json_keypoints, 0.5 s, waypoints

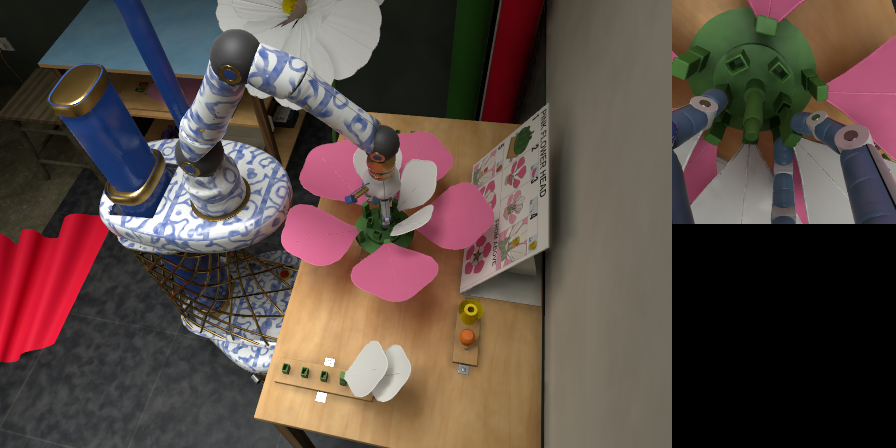R 481 36 919, -5 14 -99, -31 94 15, 44, tips 0 -60 146, 14 7 148, -14 7 148. Base. Camera 635 -702 1933, -21 53 -82, 97 21 -11
{"arm": {"points": [487.3, 19.3, 1037.8, 491.1, 5.4, 914.3, 471.4, 66.1, 923.8], "thumb": [0.0, -60.1, 146.4], "index": [13.5, 7.4, 147.7], "middle": [-13.5, 7.1, 147.8]}, "base": [0.0, 0.0, 0.000]}

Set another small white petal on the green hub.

{"arm": {"points": [487.4, 19.6, 1024.5, 489.0, 12.7, 902.2, 473.8, 59.5, 909.5], "thumb": [0.0, -59.5, 146.5], "index": [1.8, 6.8, 143.0], "middle": [-1.7, 5.8, 142.8]}, "base": [0.0, 0.1, 0.000]}
